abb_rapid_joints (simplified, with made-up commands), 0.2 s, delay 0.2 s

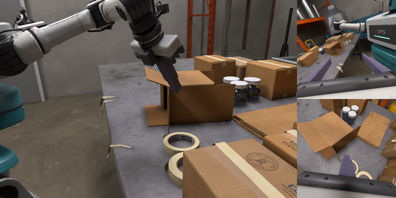R joints 110 19 77 107 101 103 -110, 281 -645 1072, 53 -14 -84, -26 -97 0, 0. L joints 55 36 -21 102 -57 89 -49, 396 72 1178, -21 -92 -32, -95 27 -16, 128. Torso joints 352. Camera -277 -899 1263, 80 50 -35, 52 -86 -4
T_ROB_R: MoveAbsJ [109.9,19.4,76.6,106.8,101.0,103.2,-109.9], v10, fine, tool0;
T_ROB_R: g_MoveTo 0.0;
T_ROB_L: MoveAbsJ [55.4,36.3,-20.6,101.8,-56.7,89.1,-48.7], v10, fine, tool0;
T_ROB_L: g_MoveTo 128.0;
Set_torso [352.4];

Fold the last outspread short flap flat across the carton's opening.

T_ROB_R: MoveAbsJ [108.8,17.0,88.4,108.1,105.1,92.4,-111.1], v300, fine, tool0;
T_ROB_R: g_MoveTo 0.2;
T_ROB_L: MoveAbsJ [55.1,36.5,-20.4,102.0,-56.6,89.1,-48.8], v10, fine, tool0;
